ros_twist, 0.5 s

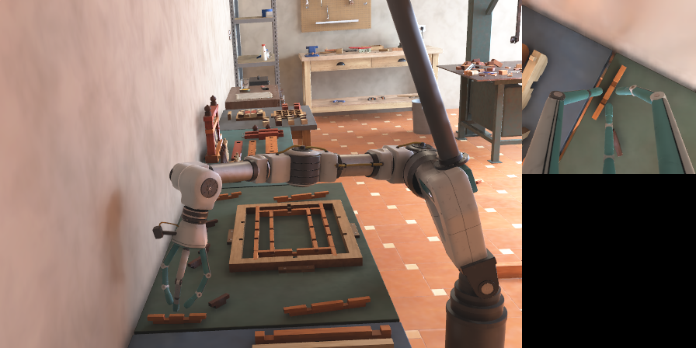R 800 238 49, 25 18 -95, -2 -98 -19, 30, tips 0 -21 200, 19 11 199, -19 11 199. Base. Camera 548 1380 710, 3 -96 -29, -100 -1 -6

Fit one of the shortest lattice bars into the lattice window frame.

twist: {linear: {x: -0.002, y: 0.000, z: -0.034}, angular: {x: 0.00, y: 0.00, z: 0.00}}
gripper: {position: 0.032}
thumb: {thumb_x: 0.000, thumb_y: 0.000, thumb_z: 0.000}
index: {index_x: 0.002, index_y: 0.000, index_z: 0.000}
middle: {middle_x: -0.002, middle_y: 0.002, middle_z: 0.000}
cmd_vel: {linear: {x: 0.000, y: 0.000}, angular: {z: 0.000}}
